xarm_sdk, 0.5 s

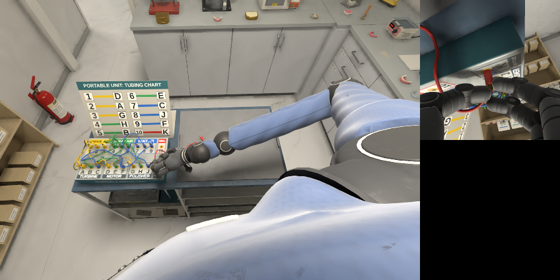R 562 22 90, 44 67 -59, -67 69 28, 0, tips 0 -10 159, 15 12 161, -15 6 158. Base. Head -25 58. Camera 117 -35 905, 47 -22 -85, -43 -90 0
arm.set_servo_cartesian([562.3, 22.0, 90.2, 154.9, 49.1, -155.0])
arm.set_gripper_position(0)
arm.move_thumb(0.0, -10.1, 158.8)
arm.move_index(15.2, 12.2, 161.3)
arm.move_middle(-15.2, 5.8, 158.3)
base.move(0.0, 0.0, 0.0)
head.move(-25.3, 58.3)

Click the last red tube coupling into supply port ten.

arm.set_servo_cartesian([555.0, 10.9, 107.1, 155.4, 48.9, -154.6])
arm.set_gripper_position(137)
arm.move_thumb(0.0, -24.4, 158.6)
arm.move_index(15.2, 22.5, 159.7)
arm.move_middle(-15.2, 23.4, 160.1)
head.move(-25.2, 58.2)
